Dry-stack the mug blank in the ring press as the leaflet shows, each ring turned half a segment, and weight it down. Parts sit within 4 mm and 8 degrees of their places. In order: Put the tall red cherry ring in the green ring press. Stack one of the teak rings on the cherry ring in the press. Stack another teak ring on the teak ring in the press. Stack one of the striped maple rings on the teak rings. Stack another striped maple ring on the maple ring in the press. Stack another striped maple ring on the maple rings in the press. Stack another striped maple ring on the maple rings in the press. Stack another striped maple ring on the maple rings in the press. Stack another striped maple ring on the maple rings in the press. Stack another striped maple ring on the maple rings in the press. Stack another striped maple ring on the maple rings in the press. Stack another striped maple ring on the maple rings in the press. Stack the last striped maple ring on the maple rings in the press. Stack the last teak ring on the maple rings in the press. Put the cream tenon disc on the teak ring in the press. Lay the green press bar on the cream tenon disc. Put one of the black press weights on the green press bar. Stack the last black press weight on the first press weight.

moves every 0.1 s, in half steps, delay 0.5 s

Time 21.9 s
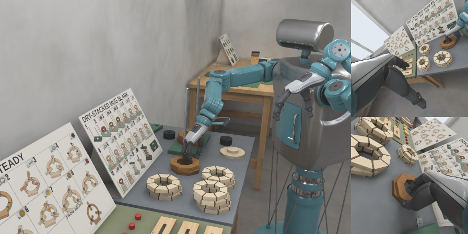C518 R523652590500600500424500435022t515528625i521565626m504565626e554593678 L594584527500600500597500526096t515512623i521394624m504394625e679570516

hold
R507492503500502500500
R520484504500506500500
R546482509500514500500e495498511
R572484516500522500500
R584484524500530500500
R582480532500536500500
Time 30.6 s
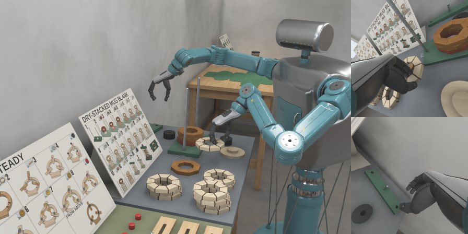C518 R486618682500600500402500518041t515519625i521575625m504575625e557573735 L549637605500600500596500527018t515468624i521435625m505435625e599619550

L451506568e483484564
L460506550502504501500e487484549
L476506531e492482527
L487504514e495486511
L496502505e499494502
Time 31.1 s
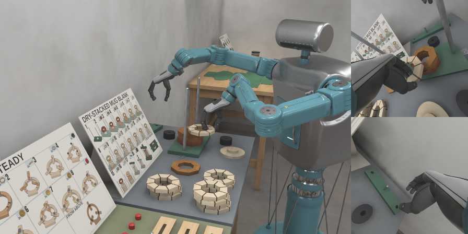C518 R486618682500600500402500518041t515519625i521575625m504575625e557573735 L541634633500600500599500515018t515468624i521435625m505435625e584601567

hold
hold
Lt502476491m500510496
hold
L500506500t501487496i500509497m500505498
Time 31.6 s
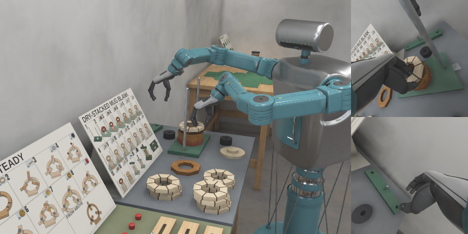C518 R486618682500600500402500518041t515519625i521575625m504575625e557573735 L533636645500600500599500511018t515468624i521435625m505435625e581596579

L501514498t501500500i500499500m501500500e499498497
L501518498t500501500m500499500e500492496
L501514498t500501500i500499500m500498500e499490497
L500508500t500501500i500498500m500498500e499492497
Lt500502500i500497500m500497500
Lt500510500i500492500m500492500
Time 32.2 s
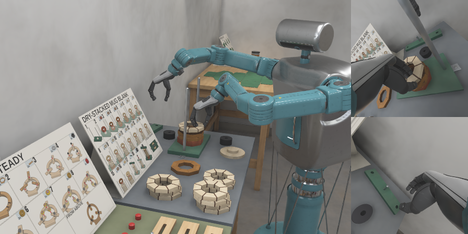C518 R486618682500600500402500518041t515519625i521575625m504575625e557573735 L533636645500600500599500511018t515469624i521435625m504435625e581596579

Lt500511500
Lt500508500
hold
hold
L501476498e496474498
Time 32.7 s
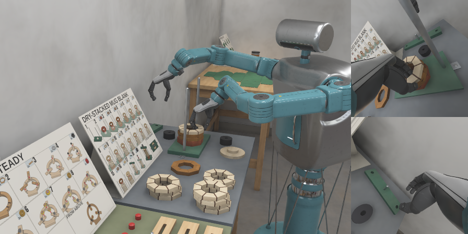C518 R486618682500600500402500518041t515519625i521575625m504575625e557573735 L533639645500600500599500512026t515472624i521431625m505431625e581595578

L501456492e495452491
L511458461500496500500e503460464
L519474427500490500500e511482435
L522494405501486498500e519500417
L525512398499484497500e526508415
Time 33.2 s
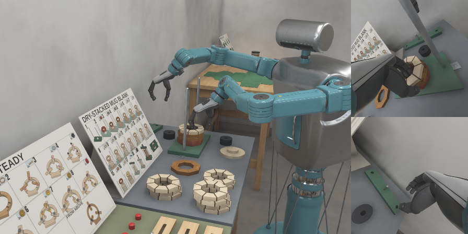C518 R486618682500600500402500518041t515519625i521575625m504575625e557573735 L533639645500600500599500511042t515482624i521425625m505425625e581595578

L526520396498480499500e533512416
L527520394500478500500e538512418
L527520394501478498500e544512421
L524520395499478497500e548512425
L526520396498478499500e550508430
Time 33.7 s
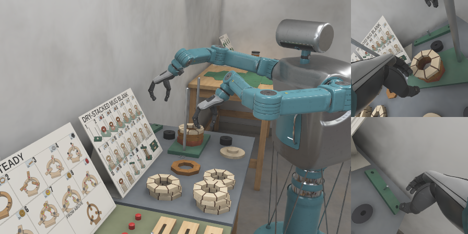C518 R486618682500600500402500518041t515519625i521575625m504575625e557573735 L537632629500600501598500519042t515482624i521425625m505425625e583588566

L526520396498478499500e557506431
L526520396500480500500e562506433
L526518396500480500500e567504438
L525520399498482499500e569504443
L523520408498486499500e566510455
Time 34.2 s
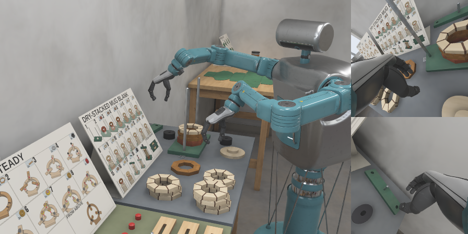C518 R486618682500600500402500518041t515519625i521575625m504575625e557573735 L544637601500600501593500538042t515482624i521425625m505425625e593591544

L519524427501490498500
L513526447
L506520472500498500500
L502514490
hold
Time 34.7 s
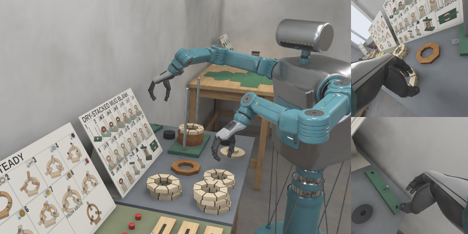C518 R486618682500600500402500518041t515519625i521575625m504575625e557573735 L551642574499600500585500553042t515482624i521425625m505425625e610592526

L500502500
hold
hold
L500516500t500494500i500506500m500506500
L501532498t500489500i500511500m500511500
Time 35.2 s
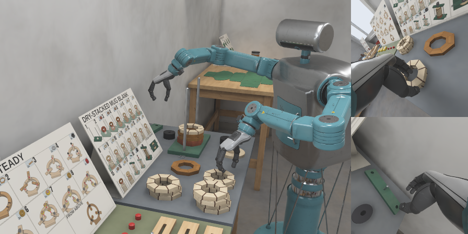C518 R486618682500600500402500518041t515519625i521575625m504575625e557573735 L553647564500600501583500556042t515482624i521425625m505425625e620595521

L503532499t500488500i500512500m500512500
L500520500t500490500i500506500m500506500
L500510500t500497500i500503500m500505500
Lt501493498i499507498m500503499
Lt502482494i499514496m500507497
Lt503475490i499517493m500509495
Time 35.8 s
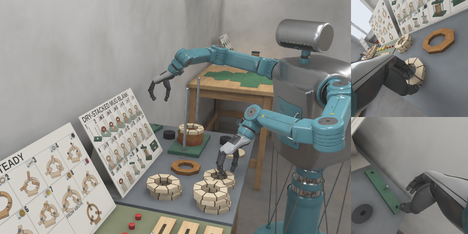C518 R486618682500600500402500518041t515519625i521575625m504575625e557573735 L553652564500600501583500556027t515474624i521433626m505432626e620597521

Li499516494m500508496
Lt503475491i499518494m500510497
Lt503473490i499518493
L500494504i499519493m500510496
L499486513t503474491i499517494m500509496
L494476533500506500500t502476491i500516494
L492470558500514500500t502477492m500508497
L491466581500520500500t502478493i500515495m501507497e450490530
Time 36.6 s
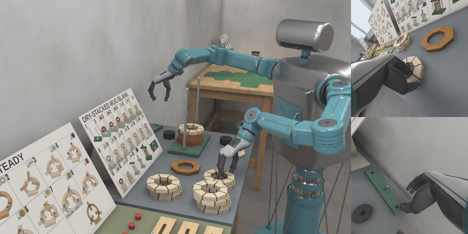C518 R486618682500600500402500518041t515519625i521575625m504575625e557573735 L553654564500600501583500556018t515470624i521437625m504437625e621598521

L490462596500526500500t502479493i499514495e442486538
L492458602500532500500e442486542
L496458603500536500500t502480493e444484543
L498460600500536500500t502480494e448482545
L498460600500538500500e451482546
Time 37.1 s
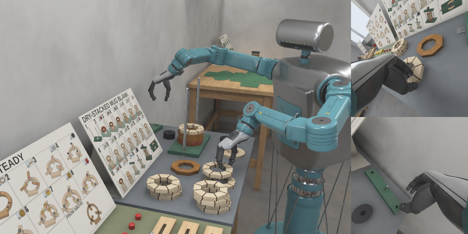C518 R486618682500600500402500518041t515519625i521575625m504575625e557573735 L552648573500600501586500551018t515471624i522438625m504437625e616597523

L491462599500538500500e453482552
L487466599500538500500t502479493e455482557
L474472598502538501500e457484562
L461480599502536501500e459488563
L450488594502534501500
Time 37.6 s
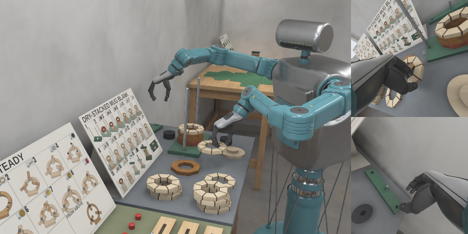C518 R486618682500600500402500518041t515519625i521575625m504575625e557573735 L551638599500600500597500523018t515471624i522438625m505437625e601593535

L441496585501530503500
L443504569501522503500
L452508553502516501500
L467510536502510501500
L483510519
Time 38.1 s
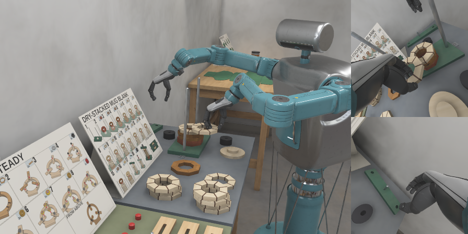C518 R486618682500600500402500518041t515519625i521575625m504575625e557573735 L544630626501600500599499488018t515471624i522438625m505437625e589589550

L493508506
hold
hold
hold
hold
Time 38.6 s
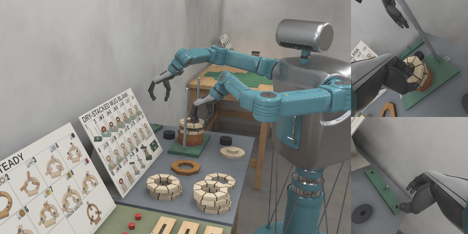C518 R486618682500600500402500518041t515519625i521575625m504575625e557573735 L532632641501600500596499472018t515471624i522438625m505437625e583589565

L501508498t502484495i499511497m500506498
L503516499500498500500t501494499i500504499m500502499
L503516499t500501500i500499500m500499500
L501510498t500501500i500499500m500499500
L500506500t500502500i500498500m500498500
L500502500t500502500i500498500m500498500
Lt500505500i500494500m500494500
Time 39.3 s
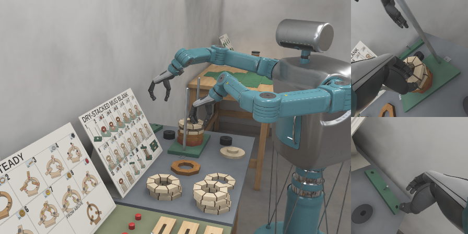C518 R486618682500600500402500518041t515519625i521575625m504575625e557573735 L532633641500600500596500472019t515471624i522438625m505437625e583590566

Lt500509500i500490500m500490500
Lt500507500
Lt500504500i499495500
hold
L500488500
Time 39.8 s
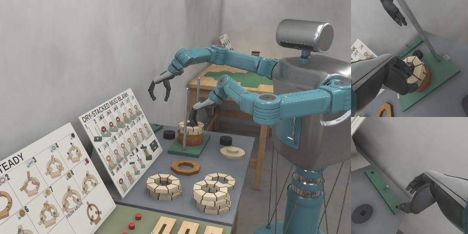C518 R486618682500600500402500518041t515519625i521575625m504575625e557573735 L532636641500600500596500473024t515474624i522435626m505435626e583592566

L501466498m499500500e498474499
L508456477500496500500
L517466442500488500500
L523488412500482500500
L527508398500476500500
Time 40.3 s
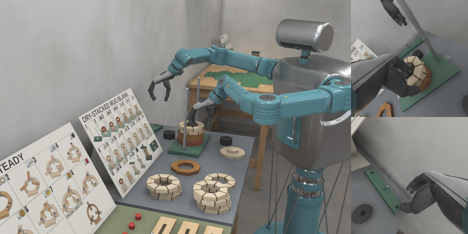C518 R486618682500600500402500518041t515519625i521575625m504575625e557573735 L532636641500600500596500473042t515482624i521425626m505425626e583592566

L530522397498472499500e540508424
L529528399498470499500e542508429
L527532398499468497500e547514433
L526536400501468498500e552518437
L528536401500468500500e554516443
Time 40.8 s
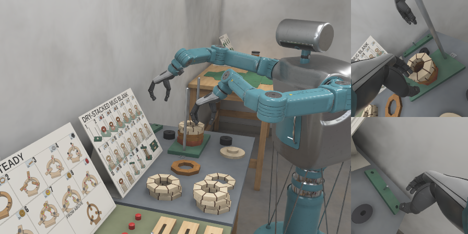C518 R486618682500600500402500518041t515519625i521575625m504575625e557573735 L535628633500600501598501479042t515482624i521425626m504424626e586588557

L528538401498466499500e555516445
L528538401498468499500e557516449
L528536401500470500500e563514451
L527536403501472498500e566510455
L527532405501476498500e569504458
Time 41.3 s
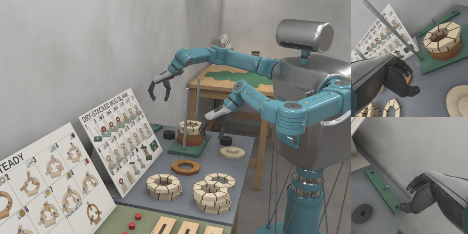C518 R486618682500600500402500518041t515519625i521575625m504575625e557573735 L543635603500600501600500508042t515482624i521425626m504424626e598591538

L524528416498482499500
L517524436498490499500
L512518457500494500500
L506512476
hold
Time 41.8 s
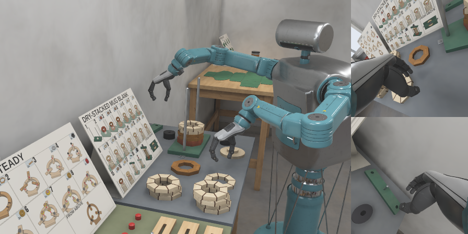C518 R486618682500600500402500518041t515519625i521575625m504575625e557573735 L550645577500600501593500536042t515482624i521425626m504424626e615595524

L501502498
hold
hold
L500516500t500494500i500507500m500507500
L501530498t500489500i500513500m500512500
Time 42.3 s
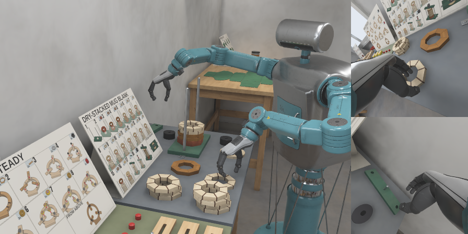C518 R486618682500600500402500518041t515519625i521575625m504575625e557573735 L555651562500600501589500545042t515482624i521425626m504424626e626596518

L501530498t500488500i500513499m500513499
L500520500t500490500i500507499m500506499
L500510500t500501500i500502500
Lt501491497i500507498m501503499
Lt502480493i499514495m501507497
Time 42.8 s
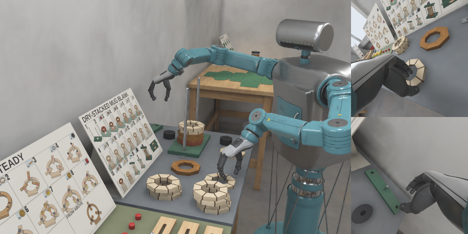C518 R486618682500600500402500518041t515519625i521575625m504575625e557573735 L555652561500600501589500545039t515481624i521426626m504426626e627597518

Lt503473490i499518493m500509497
hold
Lt503473490i499519493m500509497
Lt503474490
L500502500t503475491i500518494
